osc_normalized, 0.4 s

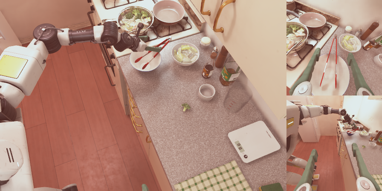R 425 -161 362, 5 94 -34, 98 2 19, 124. L 822 574 178, 74 27 -62, 34 -94 0, 99. Camera 442 -288 1211, 18 47 -86, 93 -36 -1

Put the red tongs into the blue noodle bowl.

[0.000, 0.001, 0.000, 0.000, 0.000, 0.000, -1.00, -0.455, -0.166, 0.181, -0.068, 0.194, -0.004, -1.00]
